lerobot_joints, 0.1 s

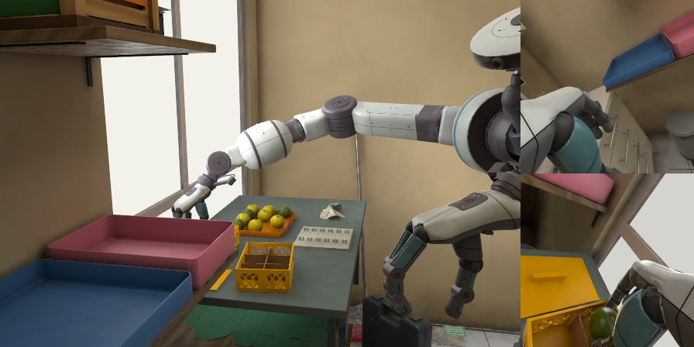R joints -54 134 59 61 125 -34 -27, 946 -410 78, 2 2 -100, 89 45 2, 32, tips 23 22 153, 22 93 155, 9 55 78. L joints 131 106 -92 136 62 -61 45, 536 489 273, 21 3 -98, -97 -13 -21, 59, tips 21 -18 154, 34 -97 155, 9 -98 155. Torso joints 416. Base. Camera 788 1089 574, -5 -98 -19, -100 5 -2
{"right_j1.pos": -54.5, "right_j2.pos": 134.2, "right_j3.pos": 59.4, "right_j4.pos": 61.4, "right_j5.pos": 125.2, "right_j6.pos": -34.0, "right_j7.pos": -26.9, "right_grip.pos": 27, "right_thumb_x.pos": 22.7, "right_thumb_y.pos": 21.9, "right_thumb_z.pos": 153.3, "right_index_x.pos": 21.6, "right_index_y.pos": 93.2, "right_index_z.pos": 155.0, "right_middle_x.pos": 8.7, "right_middle_y.pos": 55.5, "right_middle_z.pos": 78.1, "left_j1.pos": 131.4, "left_j2.pos": 105.8, "left_j3.pos": -92.5, "left_j4.pos": 136.4, "left_j5.pos": 61.9, "left_j6.pos": -61.5, "left_j7.pos": 44.6, "left_grip.pos": 50, "left_thumb_x.pos": 20.8, "left_thumb_y.pos": -17.9, "left_thumb_z.pos": 153.5, "left_index_x.pos": 33.9, "left_index_y.pos": -97.4, "left_index_z.pos": 154.5, "left_middle_x.pos": 9.1, "left_middle_y.pos": -98.1, "left_middle_z.pos": 154.6, "t1.pos": 415.6, "forward.pos": 0.0, "left.pos": 0.0, "turn_left.pos": 0.0}

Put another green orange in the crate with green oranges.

{"right_j1.pos": -54.6, "right_j2.pos": 134.1, "right_j3.pos": 59.5, "right_j4.pos": 61.4, "right_j5.pos": 125.2, "right_j6.pos": -33.8, "right_j7.pos": -27.0, "right_grip.pos": 29, "right_thumb_x.pos": 22.6, "right_thumb_y.pos": 20.6, "right_thumb_z.pos": 153.3, "right_index_x.pos": 21.6, "right_index_y.pos": 94.7, "right_index_z.pos": 155.0, "right_middle_x.pos": 8.7, "right_middle_y.pos": 55.5, "right_middle_z.pos": 78.0, "left_j1.pos": 131.4, "left_j2.pos": 105.7, "left_j3.pos": -92.4, "left_j4.pos": 136.4, "left_j5.pos": 61.9, "left_j6.pos": -61.5, "left_j7.pos": 44.6, "left_grip.pos": 50, "left_thumb_x.pos": 20.8, "left_thumb_y.pos": -18.0, "left_thumb_z.pos": 153.6, "left_index_x.pos": 33.9, "left_index_y.pos": -98.4, "left_index_z.pos": 154.5, "left_middle_x.pos": 9.0, "left_middle_y.pos": -98.1, "left_middle_z.pos": 154.5, "t1.pos": 415.5, "forward.pos": 0.0, "left.pos": 0.0, "turn_left.pos": 0.0}
